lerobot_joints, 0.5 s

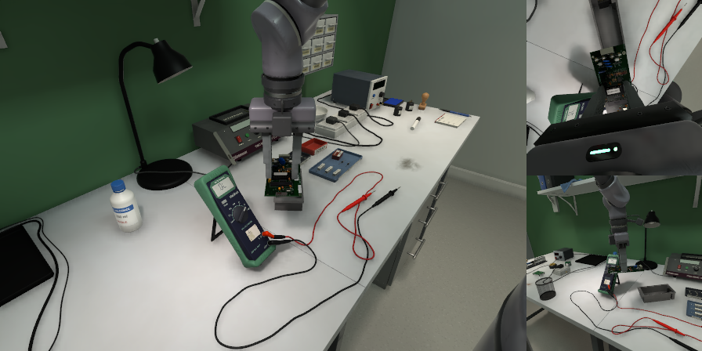R joints -44 44 91 -17 50 34, 417 355 867, 6 -1 -100, -1 -100 1, 39. Torso joints 101. Camera -80 356 1171, 84 6 -54, 6 -100 -2
{"j1.pos": -43.9, "j2.pos": 44.0, "j3.pos": 90.8, "j4.pos": -17.3, "j5.pos": 50.3, "j6.pos": 34.1, "grip.pos": 36, "t1.pos": 100.9}

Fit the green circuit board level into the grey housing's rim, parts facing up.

{"j1.pos": -35.9, "j2.pos": 61.4, "j3.pos": 65.6, "j4.pos": -19.7, "j5.pos": 59.2, "j6.pos": 22.4, "grip.pos": 32, "t1.pos": 100.9}
